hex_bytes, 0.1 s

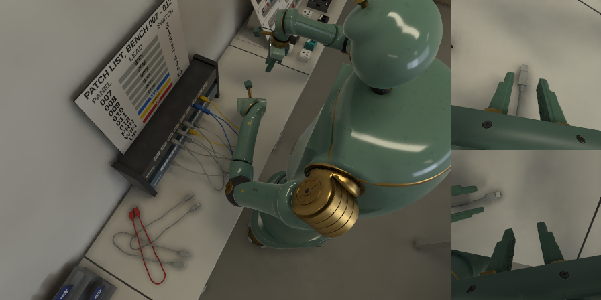R 158 843 748, -17 98 0, 5 0 100, 33. L 89 944 648, 4 72 70, 100 1 -6, 33. Base. Camera 998, -2 91 41, 100 2 0

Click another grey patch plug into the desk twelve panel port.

800800800800800800B3F7FB802803800800800B3D800800800
